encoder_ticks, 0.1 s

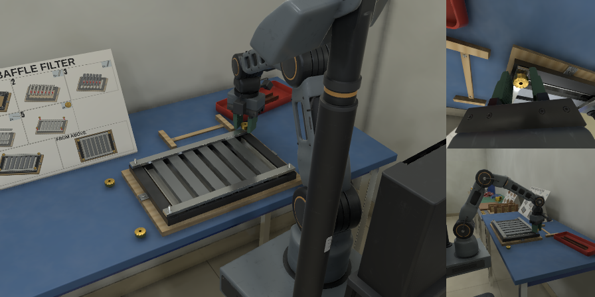R joints 16 19 101 0 60 51, 490 -119 49, 0 1 -100, -92 -40 0, 33. Torso joints 394. Base. Camera -436 638 766, 67 -49 -56, -59 -81 1
2224,2269,3195,2051,2732,2626,33,394,0,0,2048

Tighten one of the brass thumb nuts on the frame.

2223,2270,3195,2048,2732,2315,33,394,0,0,2048
